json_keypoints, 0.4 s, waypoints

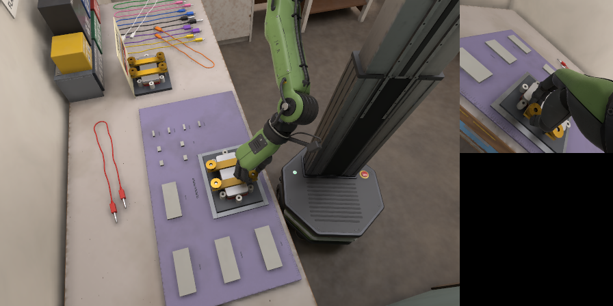R 274 -461 70, 0 2 -100, 46 -89 -2, 17, tips 10 29 124, 25 61 125, 11 63 125, -10 43 55. Base. Camera 601 -514 728, -51 -1 -86, -3 100 1
{"arm": {"points": [274.2, -463.5, 189.6, 265.4, -444.6, 70.0, 282.4, -477.6, 69.3], "thumb": [10.2, 29.5, 123.9], "index": [24.7, 60.6, 124.8], "middle": [11.1, 62.7, 124.6], "ring": [-10.3, 43.0, 55.4]}, "base": [0.0, 0.0, 0.000]}

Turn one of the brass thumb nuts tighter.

{"arm": {"points": [273.8, -462.3, 189.9, 273.7, -447.9, 70.2, 274.2, -470.2, 69.6], "thumb": [25.5, 71.4, 100.9], "index": [20.4, 42.7, 117.3], "middle": [5.2, 41.6, 114.1], "ring": [-10.6, 42.3, 55.9]}}
